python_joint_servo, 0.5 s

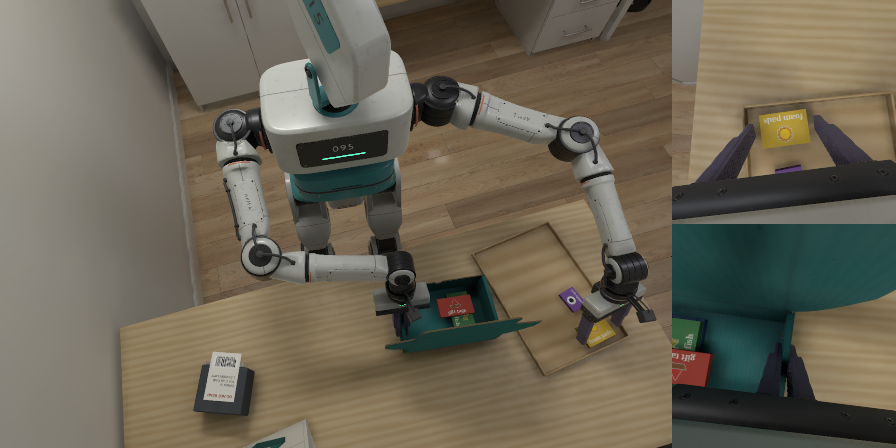R joints 80 -2 -95 80 -119 81 86, 495 84 36, 33 0 -94, 0 -100 0, 9. L joints 83 65 -100 62 -90 55 16, 569 577 31, 33 10 -94, 29 -96 0, 95. Torso joints 349. Base. Camera 709 -34 1174, -43 -1 -90, 14 99 -7
right.servo_j([1.390, -0.035, -1.661, 1.395, -2.074, 1.419, 1.493])
right.gripper.move(0.009)
left.servo_j([1.452, 1.135, -1.744, 1.080, -1.577, 0.964, 0.273])
left.gripper.move(0.095)
torso.move(0.349)
base.move(0.000, 0.000, 0.000)

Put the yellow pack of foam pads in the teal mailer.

right.servo_j([1.387, -0.032, -1.669, 1.404, -2.088, 1.414, 1.506])
right.gripper.move(0.000)
left.servo_j([1.428, 1.127, -1.745, 1.070, -1.574, 0.938, 0.272])
left.gripper.move(0.055)
